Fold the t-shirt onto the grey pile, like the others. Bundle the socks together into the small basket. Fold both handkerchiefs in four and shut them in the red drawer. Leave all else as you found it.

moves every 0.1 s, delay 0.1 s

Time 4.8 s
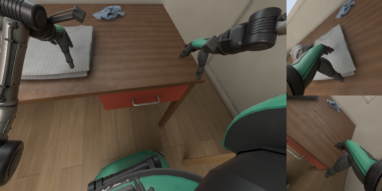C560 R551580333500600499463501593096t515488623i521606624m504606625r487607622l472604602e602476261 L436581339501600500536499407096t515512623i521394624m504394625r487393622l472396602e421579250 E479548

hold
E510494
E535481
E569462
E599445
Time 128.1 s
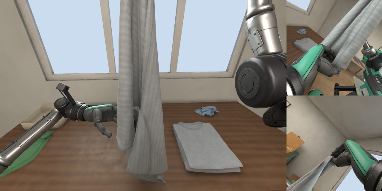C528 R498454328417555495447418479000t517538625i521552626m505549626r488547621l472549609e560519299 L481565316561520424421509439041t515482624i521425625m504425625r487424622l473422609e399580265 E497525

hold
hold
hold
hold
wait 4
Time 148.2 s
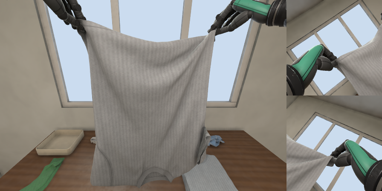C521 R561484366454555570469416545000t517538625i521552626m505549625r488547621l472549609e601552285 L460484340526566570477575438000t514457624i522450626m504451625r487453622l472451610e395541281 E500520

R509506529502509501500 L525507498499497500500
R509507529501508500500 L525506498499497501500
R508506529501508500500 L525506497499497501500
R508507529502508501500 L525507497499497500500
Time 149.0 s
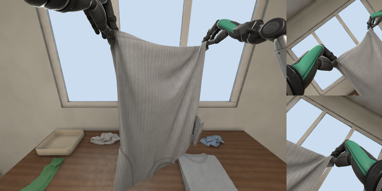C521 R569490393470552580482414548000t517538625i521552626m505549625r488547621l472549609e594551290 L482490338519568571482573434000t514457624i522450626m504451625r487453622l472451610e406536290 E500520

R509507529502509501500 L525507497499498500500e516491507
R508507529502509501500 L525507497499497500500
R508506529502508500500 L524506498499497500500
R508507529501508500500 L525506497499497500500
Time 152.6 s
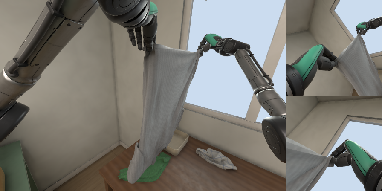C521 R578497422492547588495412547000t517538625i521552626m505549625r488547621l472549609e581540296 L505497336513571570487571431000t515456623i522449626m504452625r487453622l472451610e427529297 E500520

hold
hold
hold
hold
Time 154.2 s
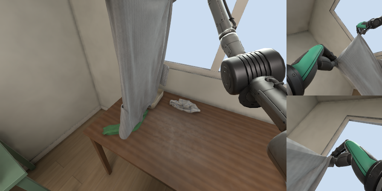C539 R535490435474547584486412545000t517538625i521552626m505549625r488547621l472549609e563533314 L482490336498571571502571429000t515456623i522449626m504452625r487453622l472451610e413521281 E488538

hold
hold
hold
hold
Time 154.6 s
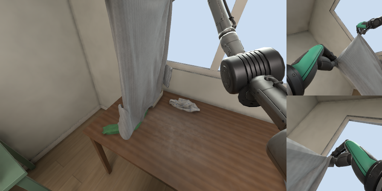C539 R535490435473547584486412545000t517538625i521552626m505549625r488547621l472549609e563533314 L482490336497571571502571429000t515456623i522449626m504452625r487453622l472451610e413521281 E488538

hold
hold
hold
hold
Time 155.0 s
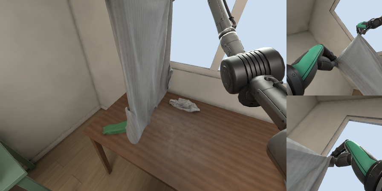C539 R535490435473547584486412545000t517538625i521552626m505549625r488547621l472549609e563533314 L482490336497571571502571429000t515456623i522449626m504452625r487453622l472451610e413521281 E488538

hold
hold
hold
hold
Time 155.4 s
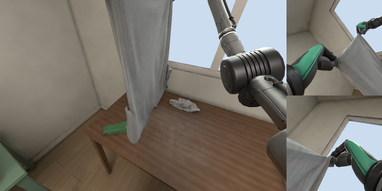C539 R535490435473547584486412545000t517538625i521552626m505549625r488547621l472549609e563533314 L482490336497571571502571429000t515456623i522449626m504452625r487453622l472451610e413521281 E488538

hold
hold
hold
hold
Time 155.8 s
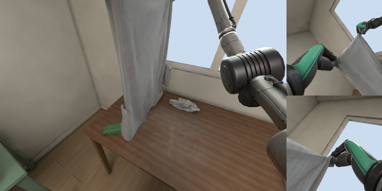C539 R535490435473547584486412545000t517538625i521552626m505549625r488547621l472549609e563533314 L482490336497571571502571429000t515456623i522449626m504452625r487453622l472451610e413521281 E488538

hold
R500500500 L500500499
R500506500 L500505500
R501513501499501500500 L501512500499501500500
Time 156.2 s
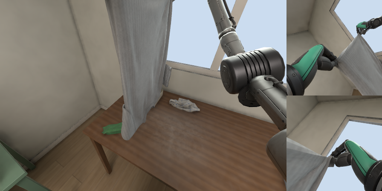C539 R534490435473547584486412545000t517538625i521552626m505549625r488547621l472549609e563533314 L482490336497571571502571430000t515456623i522449626m504452625r487453622l472451610e413521281 E488538

R503520502498501499500 L502520501498502500500
R504525502498501499500 L502525502498502500500
R505528501497501499500 L502527502498501500500
R506527500497501499500 L502527502498501500500
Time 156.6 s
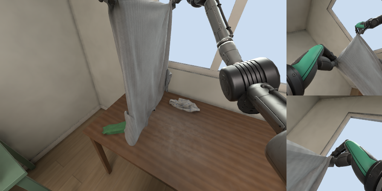C539 R536500436475550583486413548000t517538625i521552626m505549625r488547621l472549609e565539314 L483499337499572569501569428000t515456623i522449626m504452625r487453622l472451610e411526281 E488538

R506525499497501499500 L503525500498502500500
R506524498 L503523499498502500500
R508522496498501500500 L505522497497503500500e495510498
R510521494497501499500 L508521495497503500500
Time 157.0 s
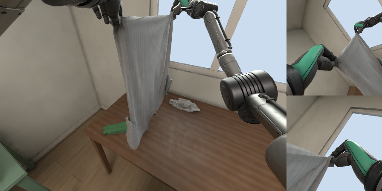C539 R538511435477553582485415551000t517538625i521552626m505549625r488547621l472549609e568546313 L484510337501574567499567426000t515456623i522449626m504452625r487453622l472451610e409533281 E488538

R514519492496501499500 L513519492497503500500
R519517490496501499500 L518518490497503500500
R522517489497501499500 L521518488497503501500
R523517488497501499500 L523517487497504501500
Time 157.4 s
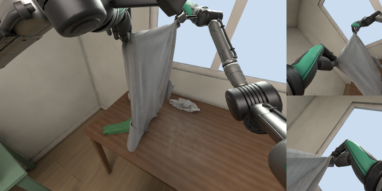C539 R545519431479557579485418555000t517538625i521552626m505549625r488547621l472549609e573553310 L490519334504577564495564423000t515456623i522449626m504452625r487453622l472451610e410536282 E488538

R523517487496501499500 L523517487497504500500
R521517488496501499500 L522518487497503500500
R519518490497502499500 L520519488497503501500
R516519491497502500500 L517519490496503500500e509505504
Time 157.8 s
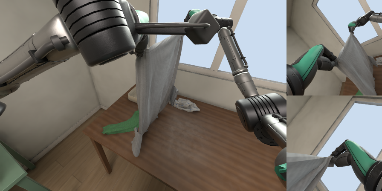C539 R554527426481561577485421560000t517538625i521552626m505549625r488547621l472549609e581559305 L500527328507580560491560421000t515456623i522449626m504452625r487453622l472451610e416539285 E488538

R512521493496501499500 L512520493496503500500e504505501
R509522495496500499500 L508521496496502501500
R507521497496500499500 L506522497495501501500
R505526498495500499500 L505526497494501501500
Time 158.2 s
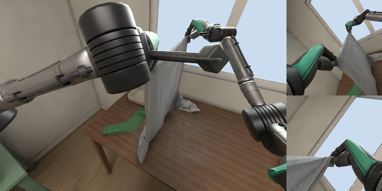C539 R559537424483565574485424564000t517538625i521552626m505549625r488547621l472549609e586564301 L505537326508583555488556418000t515456623i522449626m504452625r487453622l472451610e419542286 E488538

R505526498495500499500 L505526497494500501500
R504526498495500499500 L505526498494500501500
R503527498495500499500 L503527499494500501500
R502527499496500499500 L502527499494500501500
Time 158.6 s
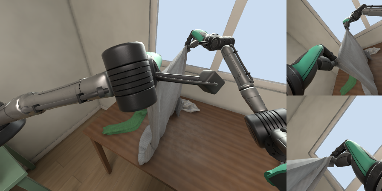C539 R561549422484571569484429569000t517538625i521552626m505549626r488547621l472549609e588567299 L508549324507588547487548413000t515455623i522449626m504452625r487453622l472451610e420547286 E488538

R501522500497500499500 L501522499496500500500e498509498
R500516500497500499500 L500516499497500500500e498504499
R500509500 L499508500
L500502500
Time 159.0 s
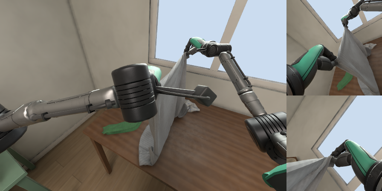C539 R562557422484574565483433572000t517538625i521552626m505549626r488547621l472549609e588569297 L508557324507590542487543411000t515455623i522449626m504452625r487453622l472451610e420550285 E488538

hold
hold
hold
hold
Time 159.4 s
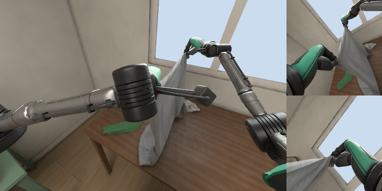C539 R562557422484574565483433572000t517538625i521552626m505549626r488547621l472549609e588569297 L508557324507590542487543411000t515455623i522449626m504452625r487453622l472451610e420551285 E488538

L499499499
L498499499
hold
hold
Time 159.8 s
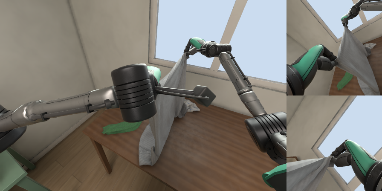C539 R562557422485574565483433572000t517538625i521552626m505549626r488547621l472549609e588569297 L508557324507590542487543411000t515455623i522449626m504452625r487453622l472451610e419551285 E488538

hold
hold
hold
hold
B498497500
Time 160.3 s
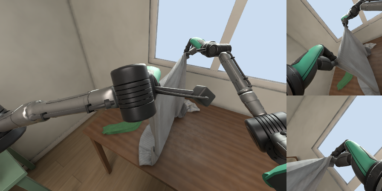C539 R562557422484574565483433572000t517538625i521552626m505549626r488547621l472549609e588569297 L508557324507590542486543411000t515455623i522449626m504452625r487453622l472451610e419551285 E488538

B493492500
B488486500
B484480500
B480475500
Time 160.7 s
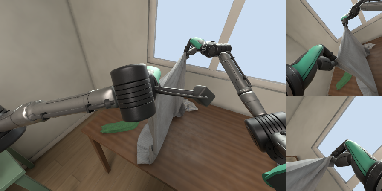C539 R562558422485574565483433572000t517538625i521552626m505549626r488547621l472549609e588569297 L508557324507591542487543410000t515455623i522449626m504452625r487453622l472451610e419551285 E488538

B476472500
B474469500
B473466500
B472466500
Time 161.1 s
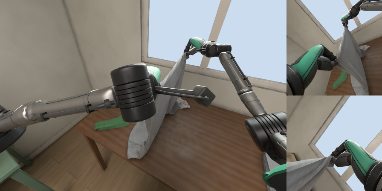C539 R562557422485574565483433572000t517538625i521552626m505549626r488547621l472549609e586569298 L508557324507590542486543411000t515455623i522449626m504452625r487453622l472451610e417551286 E488538

B472467500
B474468500
B476471500
B479476500
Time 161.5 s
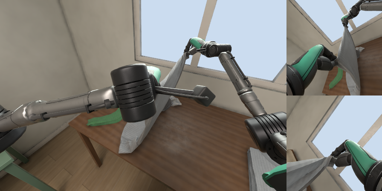C539 R562557422484574565483433572000t517538625i521552626m505549626r488547621l472549609e586569298 L508557324506590542486543411000t515455623i522449626m504452625r487453622l472451610e417551286 E488538

B484480500
B489486500
B493492500
hold
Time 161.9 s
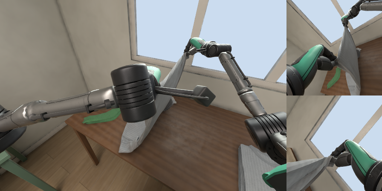C539 R562557422484574565483433572000t517538625i521552626m505549626r488547621l472549609e587569298 L508557324506590542486543411000t515455623i522449626m504452625r487453622l472451610e418551285 E488538

hold
hold
hold
hold
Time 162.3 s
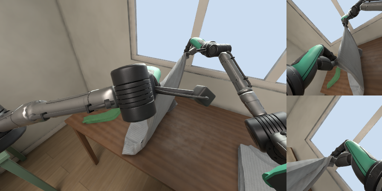C539 R562557422485574565483433572000t517538625i521552626m505549626r488547621l472549609e589569297 L508557324507590542487543411000t515455623i522449626m504452625r487453622l472451610e420551284 E488538

hold
hold
hold
hold
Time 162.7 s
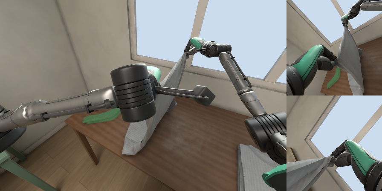C539 R562557422484574565483433572000t517538625i521552626m505549626r488547621l472549609e588569297 L508557324507590542486543411000t515455623i522449626m504452625r487453622l472451610e419551285 E488538

hold
hold
hold
hold
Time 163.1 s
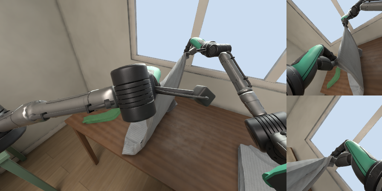C539 R562557422485574565483433572000t517538625i521552626m505549626r488547621l472549609e588569297 L508557324507590542486543411000t515455623i522449626m504452625r487453622l472451610e419551285 E488538

hold
hold
hold
hold
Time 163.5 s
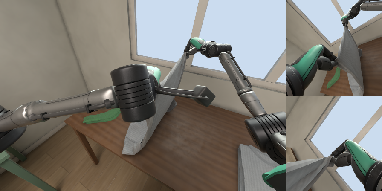C539 R562557422485574565483433572000t517538625i521552626m505549626r488547621l472549609e588569297 L508557324507590542486543411000t515455623i522449626m504452625r487453622l472451610e419551285 E488538

hold
hold
hold
hold
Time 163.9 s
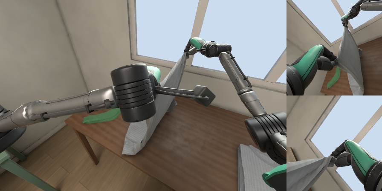C539 R562557422484574565483433572000t517538625i521552626m505549626r488547621l472549609e588569297 L508557324507590542486543411000t515455623i522449626m504452625r487453622l472451610e419551285 E488538

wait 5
L500500500
R500502500e500503500 L500503500e502509500
R500507500e499508500 L500508499e505521499
R500514500e499515500 L500513499e506530499
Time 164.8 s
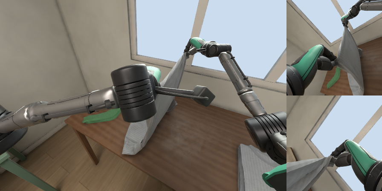C539 R562557422485574565483433572000t517538625i521552626m505549626r488547621l472549609e588569297 L508557324507590542486543411000t515455623i522449626m504452625r487453622l472451610e420551285 E488538

R500518500e499520501 L500517500e506533499
R500523500e499524501 L499522500e506537499
R500526500e500525500 L499525500e506539498
R499524500e500524500 L500525499e505535499
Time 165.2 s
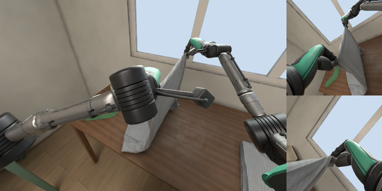C539 R562559422485574565483433572000t517538625i521552626m505549626r488547621l472549609e588569296 L508558323507591542487542410000t515455623i522449626m504452625r487453622l472451610e422557283 E488538

R500521500e500522501 L500521499e505530500
R500519500e500521501 L500519500e505528501
R500520500e500521501 L500520500e505528501
R500520500e500522502 L500520499e504527501
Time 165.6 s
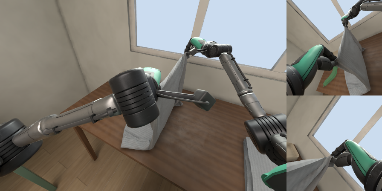C540 R562559420485574565483433572000t517538625i521552626m505549626r488547621l472549609e588570295 L508559322507590542487543411000t515455623i522449626m504452625r487453622l472451610e424562282 E488538

R500519500e501521502 L500518499e505526502
R500520500e501522502 L500519500e505527502
R500519500e501522502 L500520500499500500500e505528502
R500520500e501522502 L500521500e505528502
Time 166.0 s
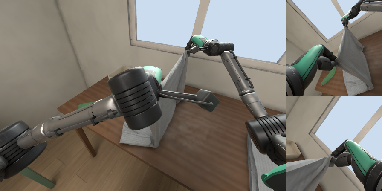C541 R563559419485574565483433572000t517538625i521552626m505549626r488547621l472549609e589570294 L509558320507591542487543410000t515455623i522449626m504452625r487453622l472451610e426565280 E488538

R500519500e501522502 L500519499e505527502
R500520500499500500500e501522502 L500519499e505527502
R500518500e501522503 L500519500e505527503
R500520500e501523502 L500521500e505529503
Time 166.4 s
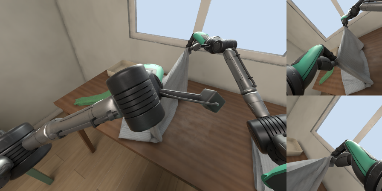C542 R563558416484575565483434573000t517538625i521552626m505549626r488547621l472549609e590570292 L509557318507591541487542410000t515455623i522449626m504452625r487453622l472451610e429567279 E488538

R500521500e502524502 L500520500e506529503
R500520500e502524502 L500519500e506529503
R500520500e502524502 L500520499e507530503
R500520500e502524502 L500521499e507531502
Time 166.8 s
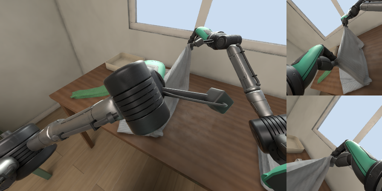C544 R564557413484575564483434573000t517538625i521552626m505549626r488547621l472549609e592570289 L510556315507591541487542410000t515455623i522449626m504452625r487453622l472451610e432570276 E488538

R500519500e502524502 L500520499e508531502
R500515500e502522503 L500516499e510529504
R500510499501500500500e503520504 L500511499e512525505
R500505499e502512502 L500506499501500500500e511518502
